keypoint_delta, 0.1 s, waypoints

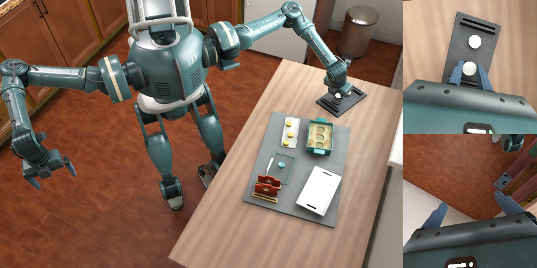R -569 992 595, 0 100 0, 93 0 37, 110. L 512 1164 1071, 31 91 26, 64 0 -77, 30. Base. Camera 1221, -6 79 61, 100 8 0

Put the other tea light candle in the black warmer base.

R500500500 L500519500497501502503502495 B501500500
